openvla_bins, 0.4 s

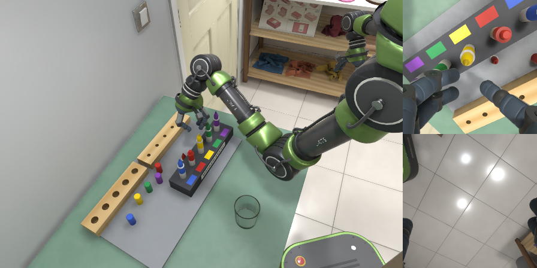R 628 -241 1264, 8 65 76, -20 -73 65, 126, tips 0 -75 146, 12 74 147, -12 74 147. L -25 -28 1016, 12 64 76, -92 35 -16, 22, tips 0 20 145, 12 -20 147, -12 -19 147. Base. Camera 935, -8 -64 -76

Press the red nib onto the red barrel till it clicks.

128 128 128 128 128 128 255 128 128 128 128 128 128 128 128 128 106 143 149 119 92 84 45 128 128 128 128 128 128 128 128 128 128 128 128
